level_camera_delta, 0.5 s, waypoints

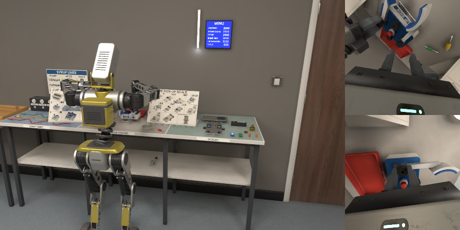R -304 614 2233, 0 100 0, -1 0 -100, 26. L -450 552 2178, 32 75 59, -87 48 -14, 39. Base. Camera 1591, 0 29 96, 100 -1 0

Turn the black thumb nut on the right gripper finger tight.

R500499500500568500512 L500500500498499500500
